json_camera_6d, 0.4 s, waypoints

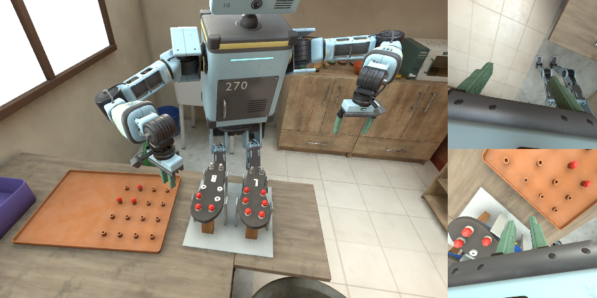R -181 108 808, -3 78 63, -78 -41 48, 25. L 483 -70 937, -1 78 62, -100 -1 -1, 100. Base. Camera 768, 1 -78 -62
{"right": {"position": [-0.181, 0.108, 0.808], "rotation": [-0.626, 0.476, -0.617, -0.779, -0.408, 0.476], "gripper": 0.025}, "left": {"position": [0.483, -0.070, 0.937], "rotation": [0.001, 0.623, -0.782, -1.000, -0.006, -0.006], "gripper": 0.100}, "base": [0.000, 0.000, 0.000]}

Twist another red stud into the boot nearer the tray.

{"right": {"position": [-0.310, 0.133, 0.875], "rotation": [-0.193, 0.612, -0.767, -0.981, -0.142, 0.134], "gripper": 0.025}, "left": {"position": [0.483, -0.070, 0.937], "rotation": [0.001, 0.624, -0.782, -1.000, -0.005, -0.005], "gripper": 0.100}, "base": [0.000, 0.000, 0.000]}
